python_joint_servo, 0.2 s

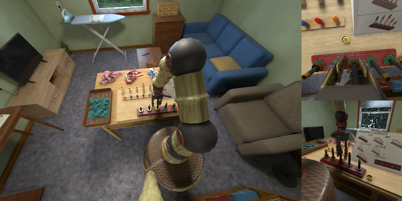R joints 14 1 42 111 0 25 8, 422 -98 103, 0 0 -100, -38 -93 0, 51. Torso joints 249. Camera 34 160 926, 46 -24 -85, -45 -89 0
arm.servo_j([0.248, 0.022, 0.739, 1.941, 0.005, 0.441, 0.137])
arm.gripper.move(0.051)
torso.move(0.249)

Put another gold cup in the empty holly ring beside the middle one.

arm.servo_j([0.234, 0.107, 0.722, 1.842, 0.002, 0.466, 0.216])
arm.gripper.move(0.053)
